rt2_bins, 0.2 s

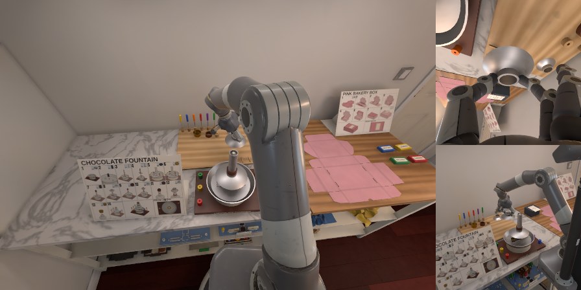R 684 93 190, 25 -34 -91, 86 51 4, 40, tips 0 -33 176, 30 103 173, 0 30 178, -30 102 174. Base. Camera 22 160 782, 70 3 -71, 4 -100 0

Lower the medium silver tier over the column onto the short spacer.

0 105 130 163 128 128 128 213 128 128 128 128 128 128 128 128 128 128 128 128 128 128 128
